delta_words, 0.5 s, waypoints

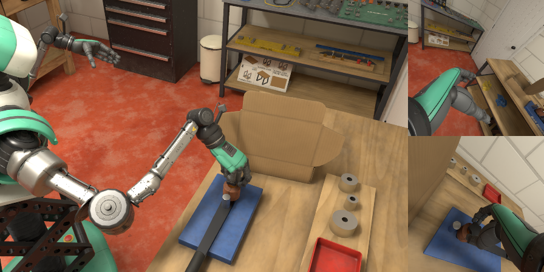R 97 777 724, 1 100 0, 88 -1 -48, 33, tips 20 23 125, 24 70 125, 6 73 126, -10 40 66, -21 39 59. L -366 669 1221, 67 45 -59, -60 -14 -79, 96, tips 15 12 123, 21 -106 124, 4 -106 125, -13 -107 122, -28 -104 102. Base. Camera 891, 1 65 76, 100 -1 0

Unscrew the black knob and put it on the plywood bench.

R left 3 near 3 cw 1 close 15t498517496i499492498m499491497r500500497l501500497 L near 1 tipaway 0 B500500500
